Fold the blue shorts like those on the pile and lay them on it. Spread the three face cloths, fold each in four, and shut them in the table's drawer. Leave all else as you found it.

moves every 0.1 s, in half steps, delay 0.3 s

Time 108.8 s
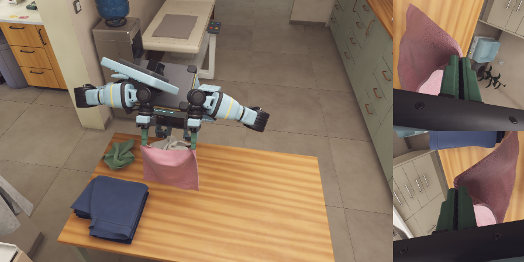C544 R445729463493582443511558581002e376699512 L498726455493582443490443419003e570716492

hold
hold
B500501500
B499503500
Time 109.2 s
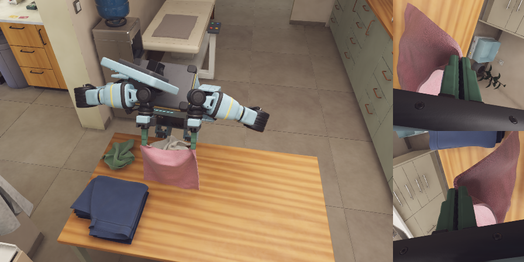C544 R445729463493582443511558581002e376699512 L498726455493582443490443419003e570716492

B497506501
B496508501
B495510501
B494512500
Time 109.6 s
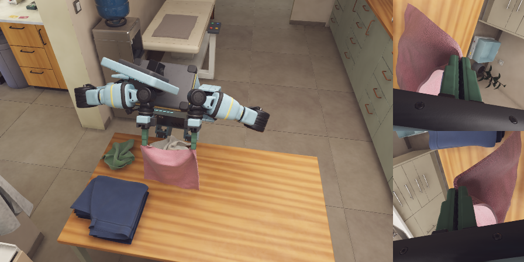C544 R446729463493582443511558581002e376699512 L499726455493582443490443419003e571716492

B493514500
B492516501
B491519502
B490521502
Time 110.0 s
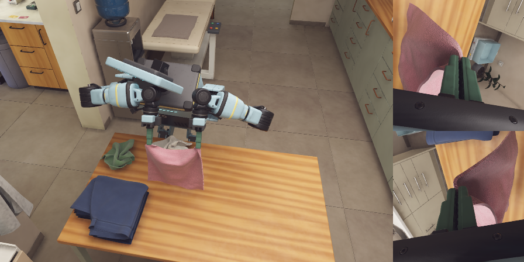C544 R451729464493582443511558581002e381699513 L505726457493582443490443419003e576716493

B489522501
B488524501
B487526502
B486528502
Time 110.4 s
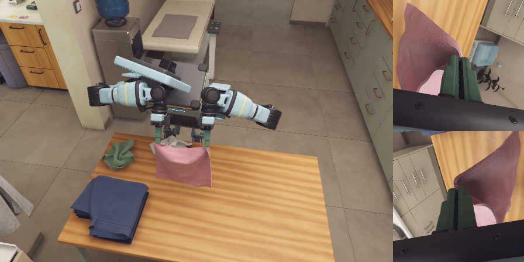C544 R460729466493582443511558581002e390699515 L513726459494582443490443419003e585716496

B485530502
B484531502
B484532502
B484533502
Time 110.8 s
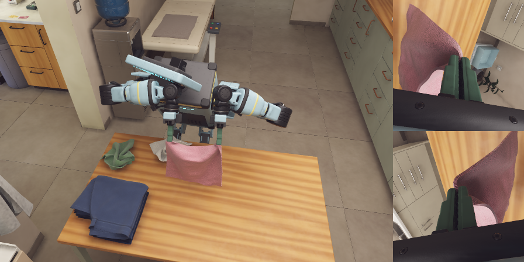C544 R475729469494582443510558581002e403699517 L528726462494582443491443419003e597716499

B483535502
B482536502
B482537502
B481538502
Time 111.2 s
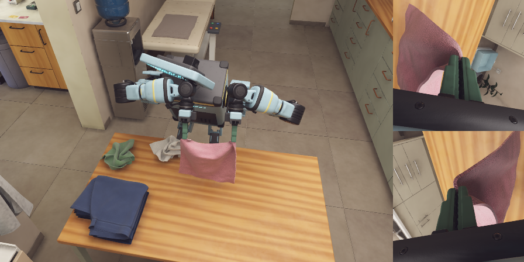C544 R489729473494582443510558581002e419699520 L542726466494582443491443419003e613716504

R500500500 B481538503
B481538503
B481539502
B480540502
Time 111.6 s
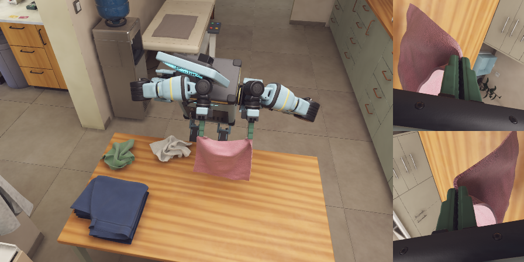C544 R510729477494582443509558581002e437699524 L563726471495582443492443418003e632716509

B480540503
B480540503
B480540502
L498500499 B481539502
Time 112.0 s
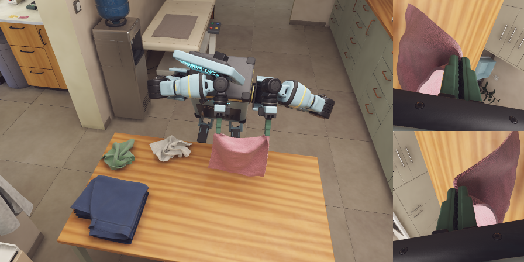C544 R527729482495582443509558581002e456699529 L580726476495582443492443418003e651716514

B481538503
B481538503
B481538502
B482538502
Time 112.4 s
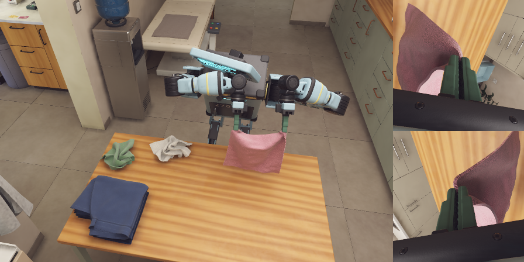C544 R550728487495582442508558581002e476699533 L603726482496582443493443418003e671716520

B482537502
B482535502
B483533502
B484532502
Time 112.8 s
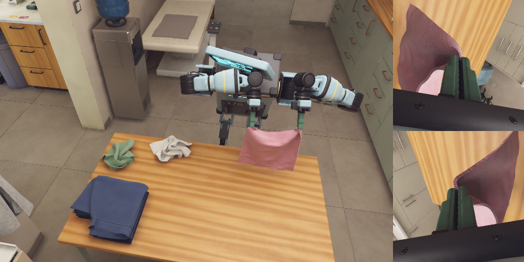C544 R569728492496582442507558581002e494699537 L622726487496582443494443418003e689716526

B485532502
B485530502
B486528502
B487527502
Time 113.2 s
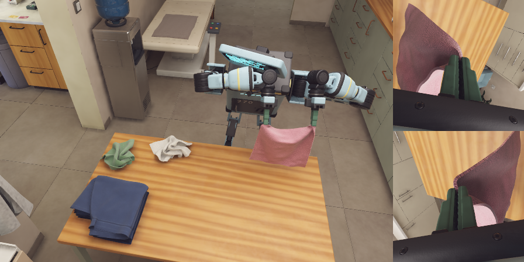C544 R585728497496582442507558581002e511699542 L639726492496582443494443418003e706716532

B488525502
B488523501
B489521501
B490519501
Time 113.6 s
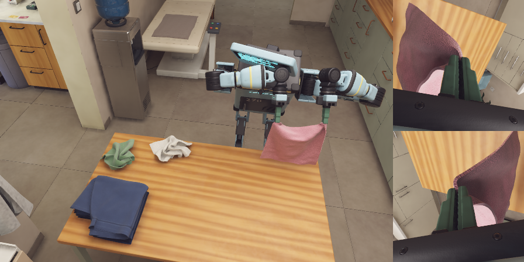C544 R599728501496582442506558581002e525699545 L653726496497582443494443418003e720716536

B492517501
B493515501
B494513501
B495511501
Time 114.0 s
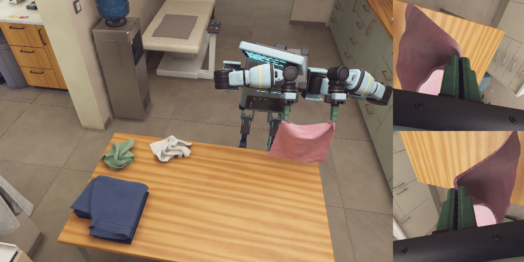C544 R609728504496582442506558581002e536699548 L663726499497582443495443418003e731716540

B496509501
B497506500
B498504500
hold
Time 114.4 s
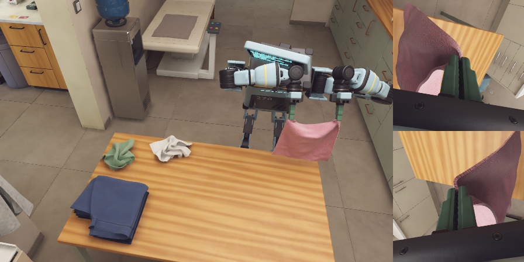C544 R616728505497582442506558581002e542699549 L669726501497582443495443418003e738716542

hold
hold
hold
hold
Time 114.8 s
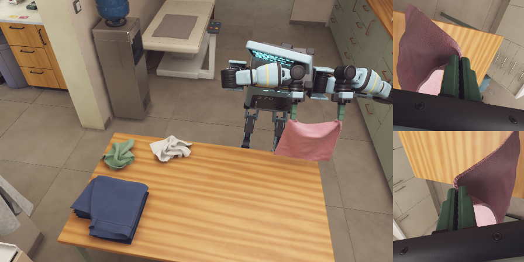C544 R617729506497582442506558581002e544699550 L671726501497582443495443418003e740716542

hold
hold
hold
hold
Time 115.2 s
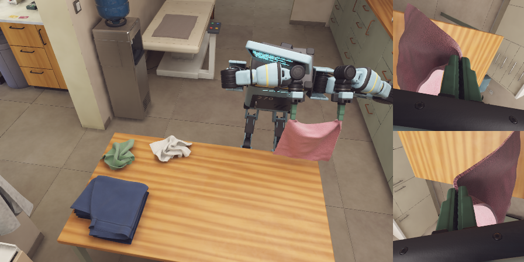C544 R617729505497582442506558581002e544699550 L671726501497582443495443418003e740716542

hold
hold
hold
hold
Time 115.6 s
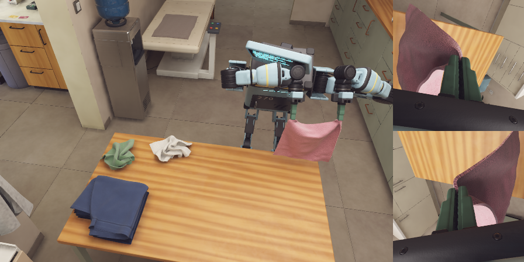C544 R617729505497582442506558581002e544699550 L671726501497582443495443418003e740716542

hold
hold
hold
hold
R493500487 L496500487
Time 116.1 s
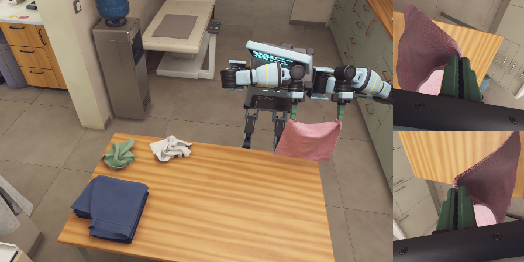C544 R617729505497582442506558581002e544699550 L671726501497582443495443418003e740716542

R486500475497500501500 L488502471497502501500
R476502459496502500500 L481504454496502500500
R471502447493502501500 L477504443494502499500
R469500443493502501500 L475504440493504501500
R470500444495502502500 L475502440493504501500
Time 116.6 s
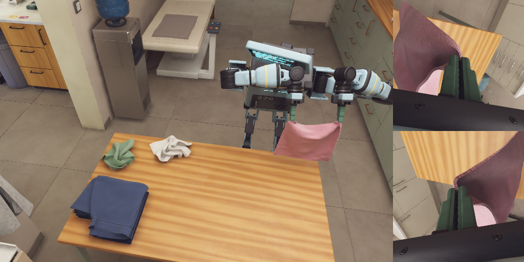C544 R615729502496581441506559581002e543700550 L669726497496581442495442419003e739716541

R470500444495502502500 L475502440491502500500
R469500443493502501500 L475502440491502500500
R469500443493502501500 L475504440493504501500e477500484
R470502444493502501500 L476502438493504501500
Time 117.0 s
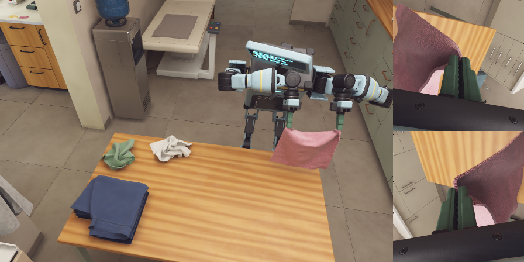C544 R608729489494578438507562578002e541702549 L664727484495579439493438421003e733717536

R470502444493502501500 L476502438492502503500
R469500446493502501500 L475502440492502503500
R468500445493502501500 L475502440493504501500
R470500444493502501500 L475502440493504501500
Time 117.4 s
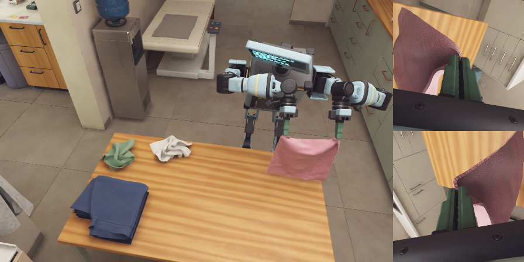C544 R602729477493575435508566575002e539705548 L658728470493576435492435425003e727718532

R470500444493502501500 L475502440491502500500
R470500444493504501500 L475504440491502500500
R470502444493504501500 L477502441493502501500
R470502444493502501500 L478502439493504501500
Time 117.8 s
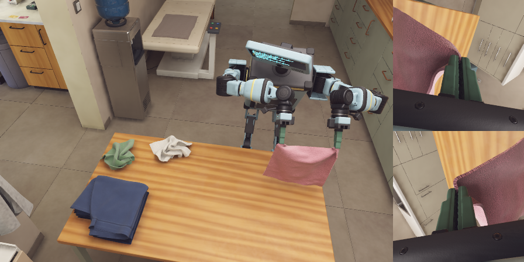C544 R595729464491572431509569572002e539708547 L652728457491572432491431428003e720719528

R469500446493502501500 L475502440493504501500
R469500446493502501500 L475502440493502501500
R470500444493502501500 L474502442493502501500
R469500446493502501500 L476502442493502501500
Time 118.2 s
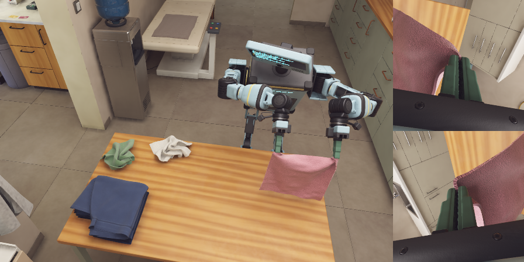C544 R588730452489569428510572568002e541710545 L647729443489569428490428432003e712720524

R476500456493502501500 L482502452493502501500
R484500469 L485500468
R492500485 L492500485497502501500
hold
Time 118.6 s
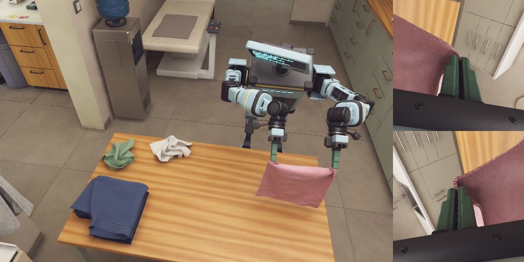C544 R581730440488566426511575565002e545713543 L642730430488566426490425435003e702721521

L502500501498500499500
hold
hold
hold
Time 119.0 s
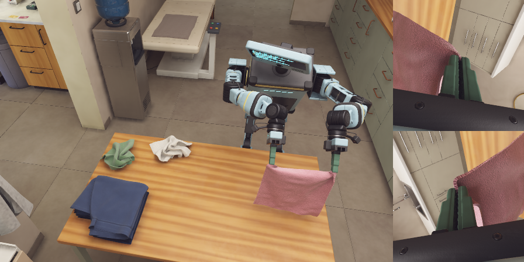C544 R580730437488565425511576564002e547714542 L640730427487564425489423436003e698721520

hold
hold
hold
hold
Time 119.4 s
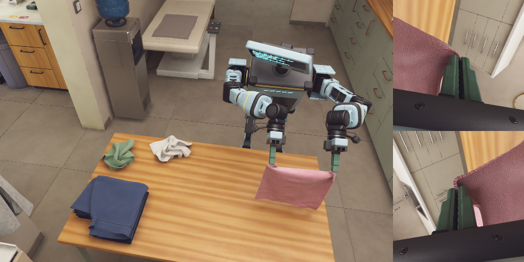C544 R580730437488565425511576564002e547714542 L640730427488564424489423437003e698721520

hold
hold
hold
hold
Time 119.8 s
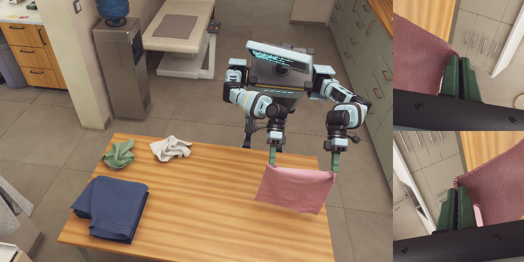C544 R580730437488565425511576564002e547714542 L640730427488564424489423437003e698721520

hold
hold
R500500500499500502500
hold
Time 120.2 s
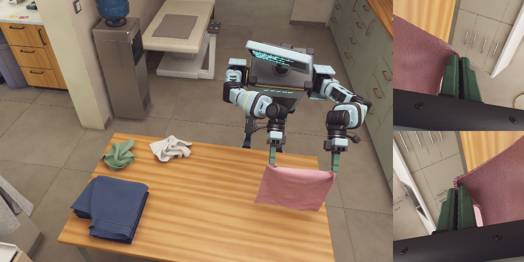C544 R580730437488565425511576564002e547714542 L640730427488564424489423437003e698721520

hold
hold
hold
hold
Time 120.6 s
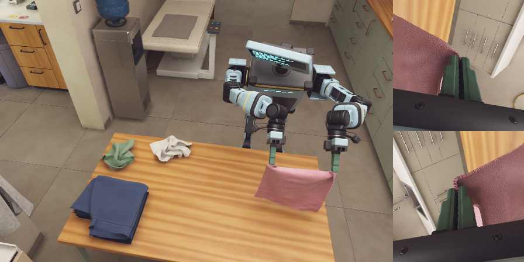C544 R580730437487564425510576564002e547714542 L640730427488564424489423437003e698721520

hold
hold
R497510501 L500510500
R497524501 L502524501
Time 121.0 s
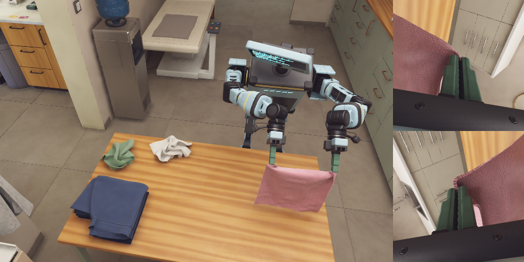C544 R580730437487564425510576564002e547714542 L640730427488564424489423437003e698721520

R497540505 L504540502
R498548508 L506548505
R500550513 L505550512
R502550517 L504550518
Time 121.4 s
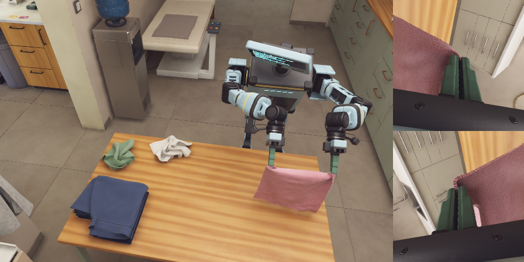C544 R579734438487564425510576564002e546715542 L640734427488564424489423437003e699722520

R502546521 L504550522
R504546527 L505546525e532516508
R504544531 L505544530
R504544531500502500500 L506544532
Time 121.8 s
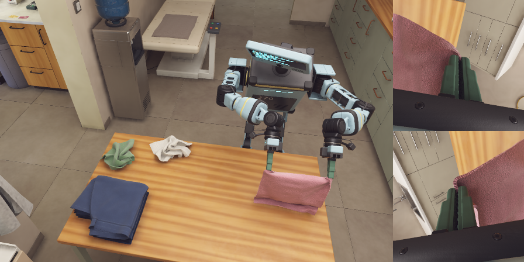C544 R580743440487564424510577563002e540720542 L641743430487564424489423437003e704728520

R506544532503502499500 L506544532503500499500
R506542532e482508504 L506542532504500500500
R505542534504500500500e481508506 L508542533504500500500
R506540537504500500500e485510503 L507542535505500498500
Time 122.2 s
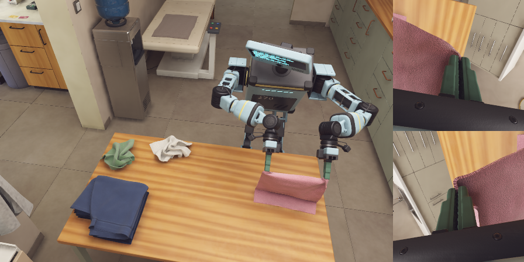C544 R580753447487564425511577563002e533723543 L642753437487564424489423437003e711732521

R508540538505500498500e481510506 L506540537505500498500
R505540539505500498500 L508538538
R507540539506500501500 L507540539505500498500
R507538539504500500500 L507540539505500498500
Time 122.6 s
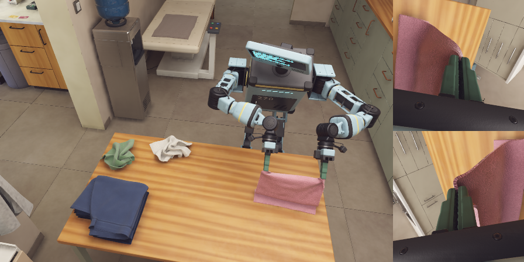C544 R582764456488567427511574566002e529725544 L644764445488567427489426434003e716736523

R507536539505500498500 L507538539505500498500
R506536541 L508538540505500498500
R506534541504500500500 L506534541505500498500
R507534542506500501500 L507534542505500498500
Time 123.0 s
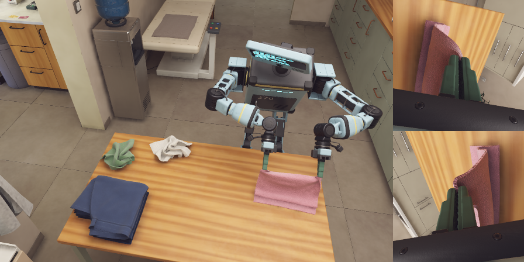C544 R583772465488570429512572569002e526728545 L645772454488570429488429431003e721739525

R507534542507500499500 L507534542504500500500
R507534544505500498500 L507534542504500500500
R507532544504500500500 L507532542505500498500
R508532545504500500500 L507530544505500498500e512506508
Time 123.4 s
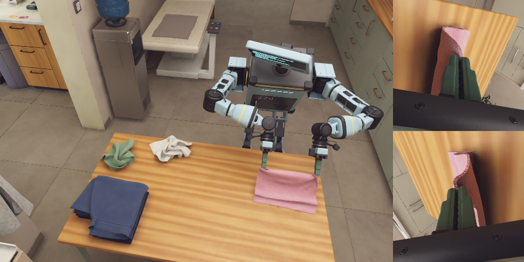C544 R585780474489573432512569572002e523731546 L647780463489573432488431428003e725743527

R508532545505500498500 L507532547505500498500e512506508
R507530547507500499500 L509532548505500498500e513510509
R507528547506500501500 L507530547505500498500e512512508
R507528547506502501500 L507528547507500499500e513508509
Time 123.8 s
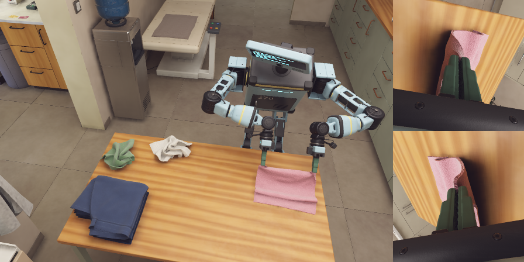C544 R587786482489575434512567574002e521734547 L648786472489575434488433426003e728745529

R509528548505502498500 L507526547
R509526548505500498500e500506500 L507526547504500500500
R507524548 L509526548
R507522547 L509522548503500499500
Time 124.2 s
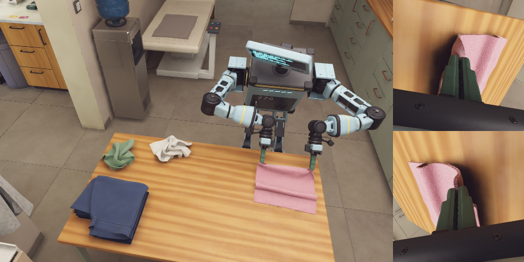C544 R588793494489578438513563577002e521737547 L650793484490578438487437423003e731747531

R509522548 L508522549
R509520548 L507520547
R507516539 L508516538
R503512529 L504510527
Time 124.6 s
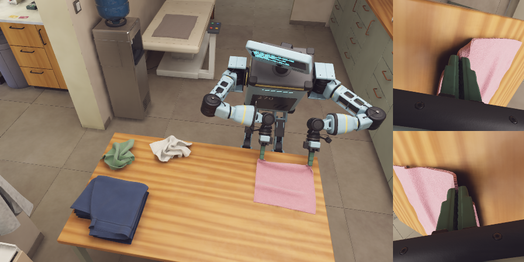C544 R590798505490579439513562578002e521739547 L652798494490579439487438422003e734750534

R502506514 L502506514
hold
hold
hold
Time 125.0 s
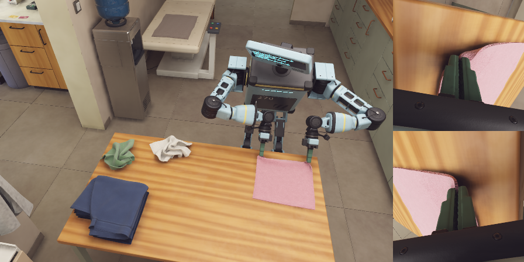C544 R592801512490579439513562578002e522742546 L653801502490579439487438422003e736753535

hold
R500500500500500500510 L500500500500500500510
R499500502500500500505 L500500500500500500505
R501500503500500500513 L501500503500500500507
R501498503502500501500 L501498503501500498500
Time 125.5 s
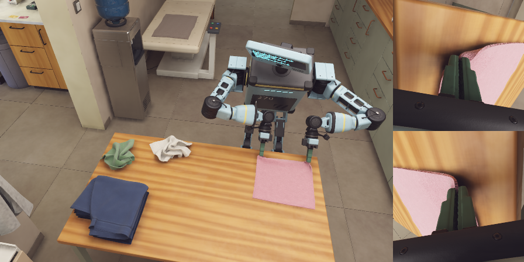C544 R592801513490579439513562578002e522742546 L654801502490579439487439422004e736753535

R500496504503500499517 L503498504503500499519
R498496504 L501496503
R496492503503500499506 L501492503503500499506
R498480504510500498500 L504480502510500498500
